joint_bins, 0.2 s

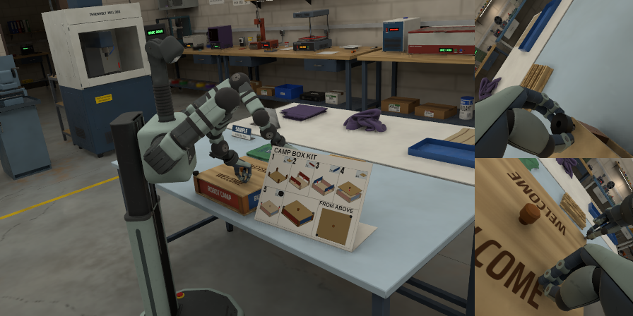R joints 126 -9 67 133 55 27 15, 318 76 905, 1 1 -100, 82 57 1, 0, tips 10 36 101, 20 39 105, 4 43 105, -9 35 51. L joints 123 17 48 108 66 12 26, 527 163 919, 0 -2 -100, -87 -50 1, 22, tips 13 -21 104, 21 -56 105, 6 -55 105, -8 -36 47. Torso joints 706. Base. Camera 480 -1580 1613, -10 93 -34, 99 7 -10

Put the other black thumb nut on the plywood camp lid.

128 128 128 128 128 128 128 1 128 128 128 128 128 128 128 128 128 128 128 128 127 128 128 128 128 129 128 20 128 128 128 128 128 128 128 128 128 128 128 128 128 128 128 128
